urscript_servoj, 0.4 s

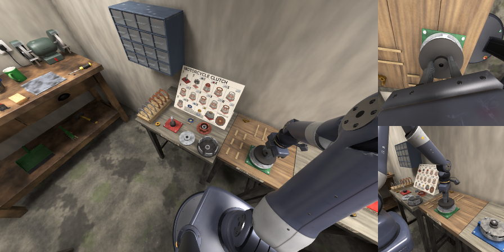R joints 2 34 102 1 44 61, 453 -14 86, 0 1 -100, -89 -45 0, 35. Torso joints 520. Base. Camera 3 192 715, 49 31 -81, 53 -85 0
servoj([0.0407, 0.6003, 1.7741, 0.0104, 0.7692, 1.0598])
rq_move(173)
set_torso([0.520])
set_base([0.000, 0.000, 0.0000])

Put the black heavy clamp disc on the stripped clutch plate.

servoj([0.0412, 0.6440, 1.7827, 0.0110, 0.7164, 1.0584])
rq_move(199)
set_base([0.000, 0.000, 0.0002])
